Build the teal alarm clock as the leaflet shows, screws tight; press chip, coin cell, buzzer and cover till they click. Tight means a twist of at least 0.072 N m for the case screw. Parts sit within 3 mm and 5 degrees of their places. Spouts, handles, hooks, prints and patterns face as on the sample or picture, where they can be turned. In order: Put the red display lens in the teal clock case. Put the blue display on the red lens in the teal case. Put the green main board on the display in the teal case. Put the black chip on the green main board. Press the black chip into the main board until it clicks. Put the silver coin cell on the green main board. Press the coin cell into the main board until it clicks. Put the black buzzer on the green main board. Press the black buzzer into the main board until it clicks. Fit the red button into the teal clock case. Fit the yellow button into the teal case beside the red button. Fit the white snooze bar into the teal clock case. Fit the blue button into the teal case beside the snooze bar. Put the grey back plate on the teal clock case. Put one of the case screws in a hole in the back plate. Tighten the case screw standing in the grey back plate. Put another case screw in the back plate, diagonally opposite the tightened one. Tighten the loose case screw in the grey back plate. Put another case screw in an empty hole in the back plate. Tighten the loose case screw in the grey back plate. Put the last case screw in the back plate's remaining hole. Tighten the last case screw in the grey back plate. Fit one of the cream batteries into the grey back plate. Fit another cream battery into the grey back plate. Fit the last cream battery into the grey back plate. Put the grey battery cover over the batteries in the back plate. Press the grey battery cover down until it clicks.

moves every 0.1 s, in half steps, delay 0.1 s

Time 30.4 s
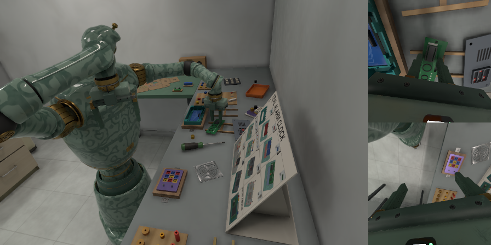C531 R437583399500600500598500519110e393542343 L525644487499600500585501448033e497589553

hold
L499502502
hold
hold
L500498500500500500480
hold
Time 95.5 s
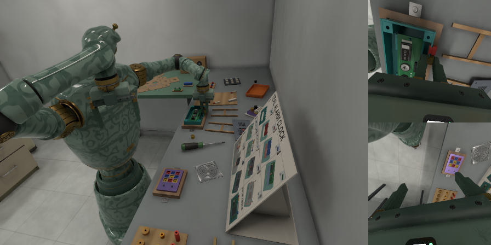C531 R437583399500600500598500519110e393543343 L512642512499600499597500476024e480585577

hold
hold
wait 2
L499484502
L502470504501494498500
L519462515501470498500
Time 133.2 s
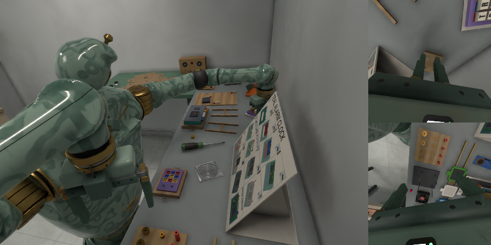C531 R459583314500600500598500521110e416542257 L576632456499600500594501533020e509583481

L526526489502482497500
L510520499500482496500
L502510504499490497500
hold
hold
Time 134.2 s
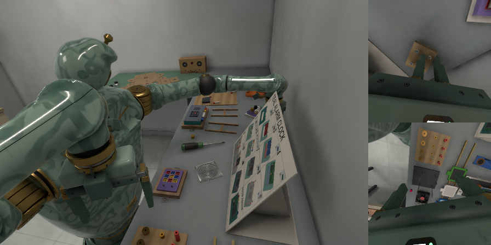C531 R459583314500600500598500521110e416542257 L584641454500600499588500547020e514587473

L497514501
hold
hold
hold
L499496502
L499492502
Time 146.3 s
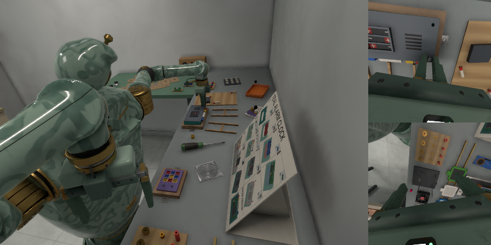C531 R459583314500600500598500521110e416542257 L512638523501600499527501596014e441580513

L498500499500396500500
L499500502501396498500e501474498
L499500502501396498500
L498498499498394499500e504474498
L498498499498396499500
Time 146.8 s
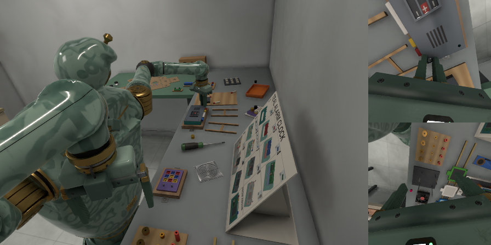C531 R459583314500600500598500521110e416542257 L512639523501600499432501574014e441572513

L499500502499404497500e507476497
L499500502501438498500
L498498499500480500500
hold
L500500500500502500486
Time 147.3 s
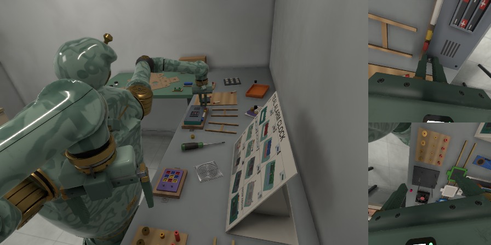C531 R459583314500600500598500521110e416542257 L512638523501600499401501515014e442567512

hold
hold
hold
L500498500500506500500
L500498500500544500500
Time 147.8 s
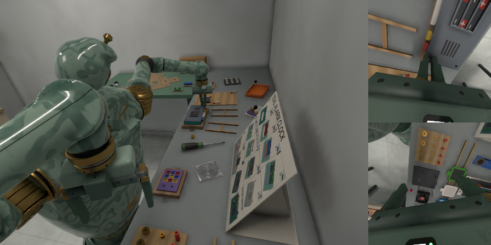C531 R459583314500600500598500521110e416542257 L512639523501600499401501516008e442567512

L500498500500584500500e495528504
L500498500500602500500
L500498500500602500500e498530503
L500498500502604501500
L500498500501602503500e499528502
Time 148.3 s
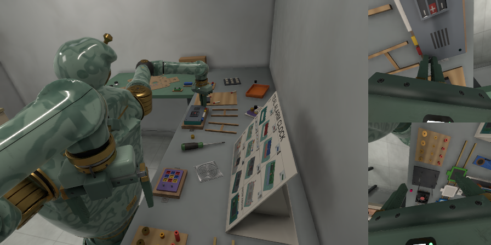C531 R459583314500600500598500521110e416542257 L512639523502600499430502571008e441573513

L500498500501604503500
L500498500500604500500e497528501
L500498500500604500500
L500498500500604500500e500530500
L500498500500604500500
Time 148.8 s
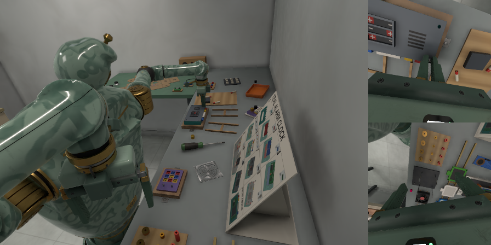C531 R459583314500600500598500521110e416542257 L512638523501600499521501598008e440580513

L500498500500604500500e501530498
L500498500502604501500
L501498498502604501500e504528498
L498498499500602500500
L500498500499602502500e502528497
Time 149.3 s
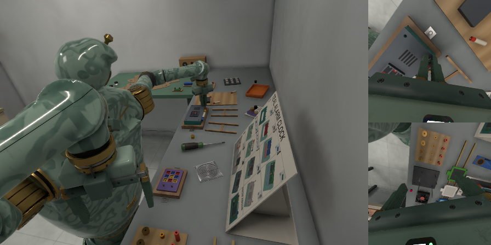C531 R459583314500600500598500521110e416542257 L512639523501600499594499535008e441589513

L500498500501602503500
L500498500500606500500e505530496
L498498499500604500500e504534493
L498498499500604500500
L498498499500604500500e509528494
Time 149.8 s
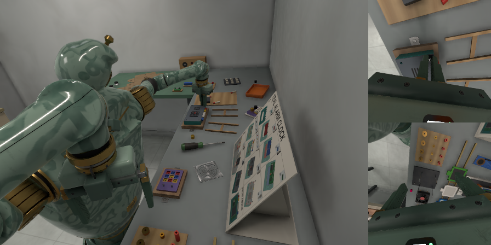C531 R459583314500600500598500521110e417543257 L512639523501600499581498441008e442597511

L500500500499602502500
L500500500501604503500e513530491
L500498500502602501500
L498498499500604500500e511530490
L498498499500596500500
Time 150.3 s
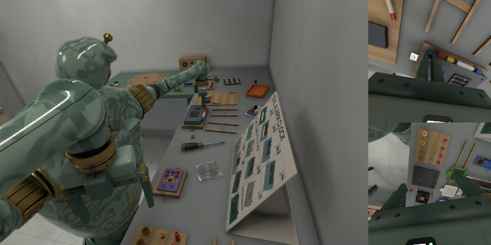C531 R459583314500600500598500521110e416542257 L512639523501600499484499401008e444604509

L500498500500560500500
Le507508497
hold
hold
L498498499500500500510
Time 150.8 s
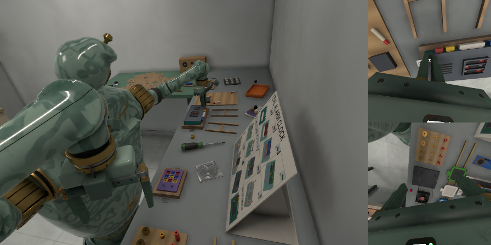C531 R459583314500600500598500521110e416542257 L512639523501600499441500419008e446609508

L497498501500500500506
L499498502
hold
L500500500500492500500
L498500499500456500500
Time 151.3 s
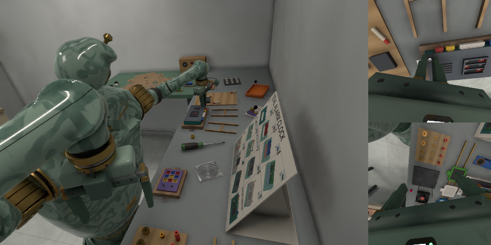C531 R459583314500600500598500521110e416542257 L512639523501600499441500419014e446609508

L498498499500418500500e490478508
L499498502501402498500
L499500502499398497500e489470510
L500500500499396497500
L500498500501398498500e493472507
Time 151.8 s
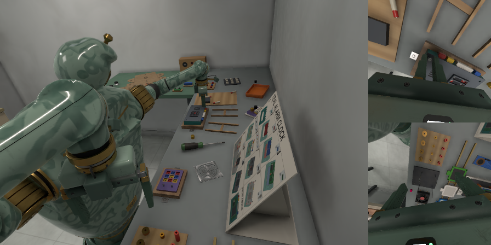C531 R459583314500600500598500521110e416542257 L512639523501600499509499400014e443602510

L500498500500398500500
L500500500498396499500e492476505
L500500500499396497500
L498500499501398498500e495474504
L498500499500398500500
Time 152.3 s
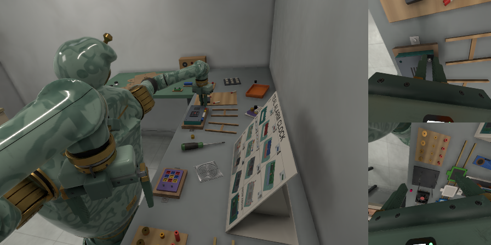C531 R459583314500600500598500521110e416542257 L512639523501600499588498453014e441594512

L500498500498398499500e493474503
L499498502499396497500
L500500500501398498500e496474502
L500500500500396500500
L500500500498396499500e499474502
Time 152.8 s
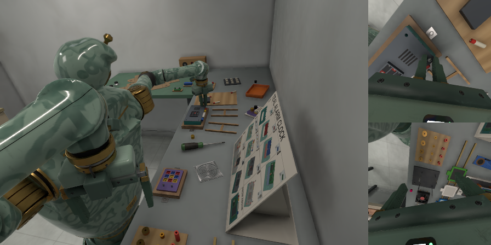C531 R459583314500600500598500521110e416542257 L512639523501600499588499548014e440587513

L498498499498396499500
L497498501500398500500e500474500
L500500500500398500500
L500500500499398497500e500476500
L497498501499398497500
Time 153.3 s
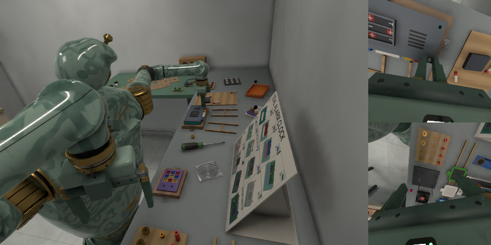C531 R459583314500600500598500521110e416543257 L512639523501600499508501600014e441579513

L497498501500396500500e501474498
L500500500500398500500
L500500500501398498500e504476498
L498498499499396497500
L498500499498404499500
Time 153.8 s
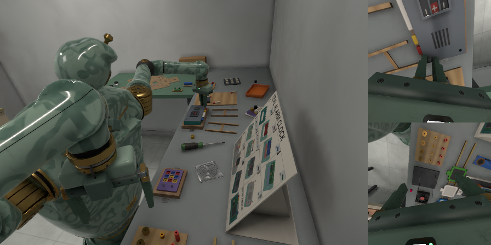C531 R459583314500600500598500521110e416542257 L512639523501600500421501562014e442571513

L500500500500442500500
L500500500500480500500
hold
L499498502500500500486
Le497506501
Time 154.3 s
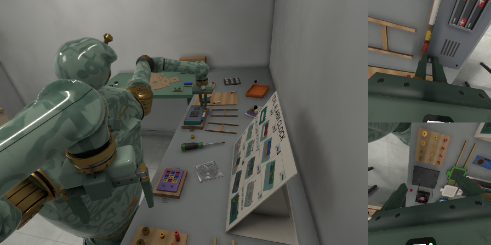C531 R459583314500600500598500521110e416542257 L512639523501600499402501520014e443567512

hold
hold
L498498499500508500500
L498498499500546500500
L499498502500584500500e495526504
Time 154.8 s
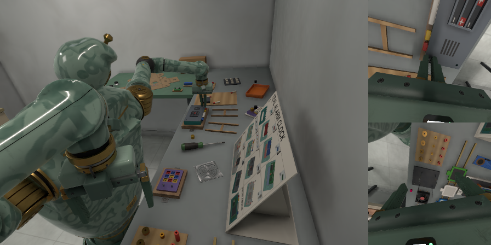C531 R459583314500600500598500521110e416542257 L512639523501600499402501522008e442568512

L499498502500602500500
L500498500500604500500e493532503
L498500499502604501500
L500498500502602501500e499526502
L498498499501604503500
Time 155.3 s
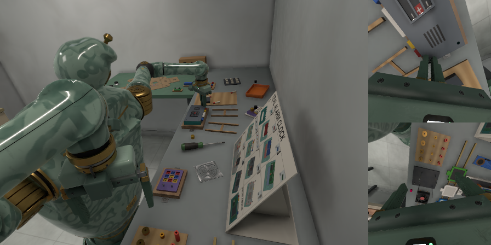C531 R459583314500600500598500521110e416542257 L512639523502600499457502590008e441575513

L500498500501604503500e500528500
L500498500500604500500
L500498500500604500500e500528500
L498498499502604501500
L498498499502606501500e503526499
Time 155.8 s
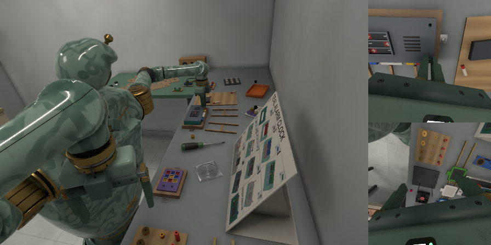C531 R459583314500600500598500521110e416542257 L512639523501600499553500585008e440583513

L500498500499604502500e504534498
L500498500499602502500
L500498500502604501500e502530497
L500498500502604501500
L500498500500604500500e504528498
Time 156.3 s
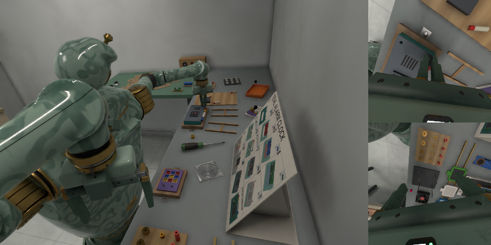C531 R459583314500600500598500521110e416542257 L512639523501600499600499501008e441591512

L500498500500604500500
L498498499500604500500e506530494
L498498499500604500500
L500498500499604502500e507530493
L499498502501604503500
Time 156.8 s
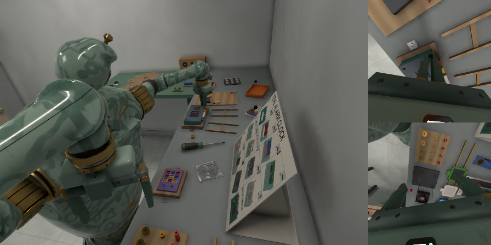C531 R459583314500600500598500521110e416542257 L512639523502600499555498416008e442598511

L500498500502604501500e508532491
L498498499500604500500
L498498499499604502500e511530490
L498498499499596502500
L500498500500560500500
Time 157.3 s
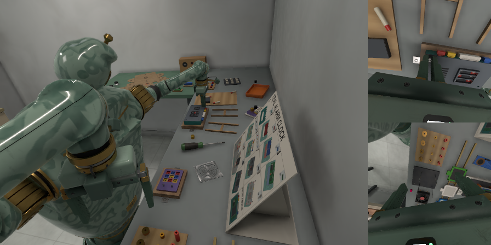C531 R459583314500600500598500521110e416542257 L512639523501600499459500409008e445607509

L499498502500520500500
hold
hold
L500498500500500500510
L500498500500500500506
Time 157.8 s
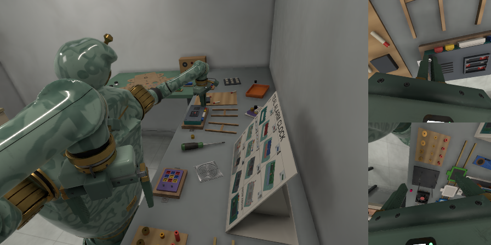C531 R459583314500600500598500521110e416542257 L512639524501600499436500423008e446609508

hold
hold
L497500501500492500500
L497500501500456500500e496494502
L500498500500416500500
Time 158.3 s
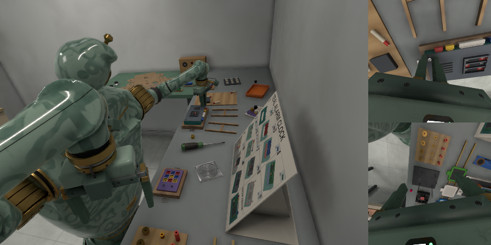C531 R459583314500600500598500521110e416542257 L512639524501600499442500419014e445608508

L500498500501398498500e491468511
L500500500501396498500
L500500500499398497500e490472508
L500500500499396497500e491476506
L500498500501396498500
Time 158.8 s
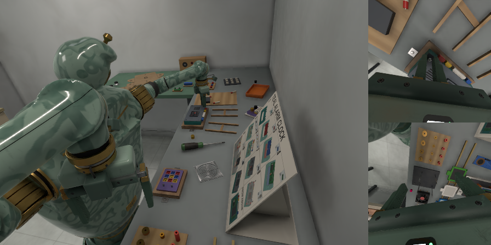C531 R459583314500600500598500521110e416542257 L512639524501600499534499406014e443601510

L500498500500396500500e494474506
L498500499498398499500
L499500502499398497500e497472505
L499498502501396498500
L498498499500396500500e498474503
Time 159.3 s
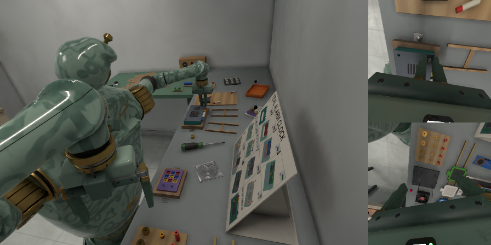C531 R459583314500600500598500521110e416542257 L512639524501600499597498477014e441593512

L498500499498396499500
L500500500499394497500e496476502
L500498500501398498500
L498500499500396500500e503472502
L500500500498396499500
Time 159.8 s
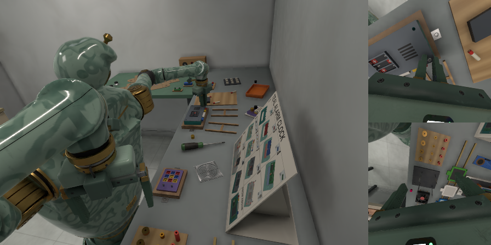C531 R459583314500600500598500521110e416542257 L512639524501600499579499562014e440585513

L500498500499396497500e502474501
L497498501498396499500
L497500501498396499500e503474499
L500500500500396500500
L500500500501398498500e501474498
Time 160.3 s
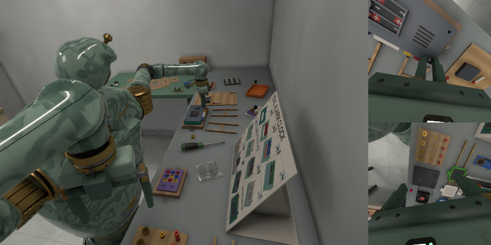C531 R459583314500600500598500521110e416542257 L512639524501600499490501599014e441577513

L497500501501396498500
L497498501498396499500e504476498
L500498500498396499500
L500500500499404497500e504476498
L500500500501440498500
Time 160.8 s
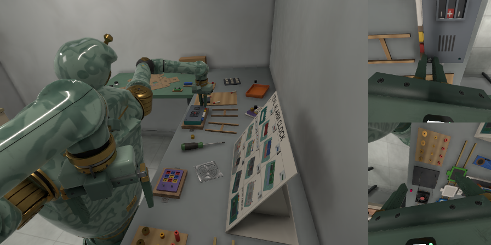C531 R459583314500600500598500521110e416542257 L512639524501600499411501546014e442570512

hold
hold
L500498500500500500486
hold
hold
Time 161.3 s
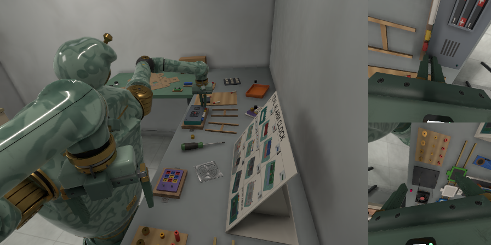C531 R459583314500600500598500521110e416542257 L512639524501600499402501520008e442568512

hold
L498498499500508500500
L498498499500544500500
L500498500499584502500e493526503
L499498502499602502500
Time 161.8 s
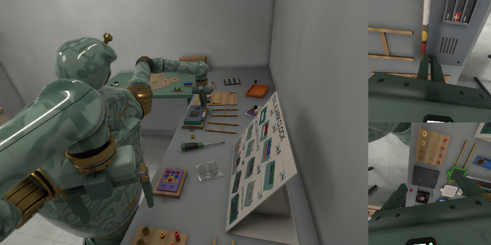C531 R459583314500600500598500521110e416542257 L512639524501600499410502543008e442568512

L500498500500604500500e498532503
L498498499502604501500
L498498499502602501500e499528502
L497500501501604503500
L500498500502604501500e502528501
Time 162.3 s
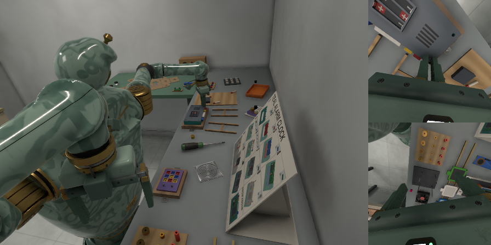C531 R459583314500600500598500521110e416542257 L512639524501600499487501599008e441577513

L500498500502602501500
L499498502500604500500e500528500
L499498502500604500500
L500498500502604501500e501530498
L500498500501604503500
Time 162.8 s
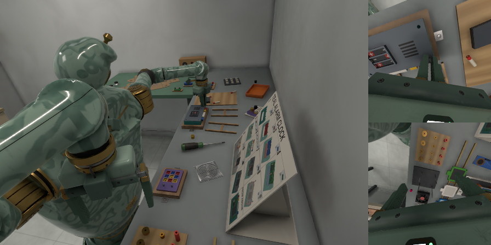C531 R459583314500600500598500521110e416542257 L512639524502600499576500565008e440584513

L500498500501602503500e504526498
L498498499500604500500
L498498499500604500500e502530497
L500498500502604501500
L500498500500602500500e504530493
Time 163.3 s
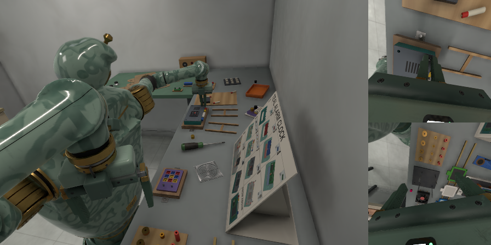C531 R459583314500600500598500521110e416542257 L512639524501600499596499472008e441592512

L497498501499604502500
L497498501501604503500e509530494
L500498500500604500500
L500498500500602500500e505532492
L500498500502602501500
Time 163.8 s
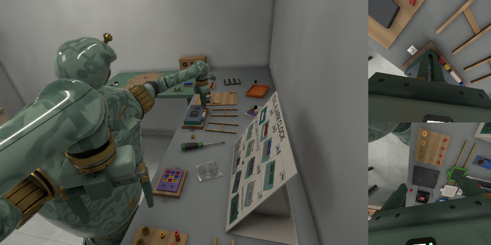C531 R459583314500600500598500521110e416542257 L512639524501600499528499404008e442600511

L500498500502604501500e511532490
L497498501499604502500
L499500502499596502500e511526490
L500498500500560500500
L500498500502520501500
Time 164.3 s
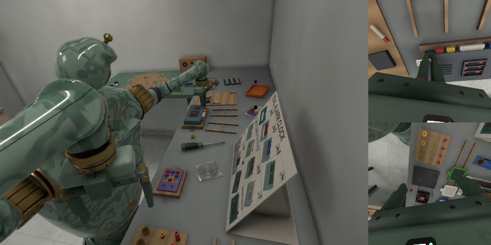C531 R459583314500600500598500521110e416542257 L512639524501600499440500420008e445608508

hold
hold
L500498500500500500510
L500498500500500500506
L499498502
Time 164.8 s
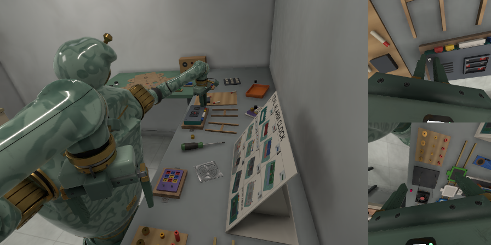C531 R459583314500600500598500521110e416542257 L512639524501600499437500422015e446608508

hold
L498500499500476500500
L498500499501432498500e491484506
L500498500501404498500
L500498500499396497500e489470510
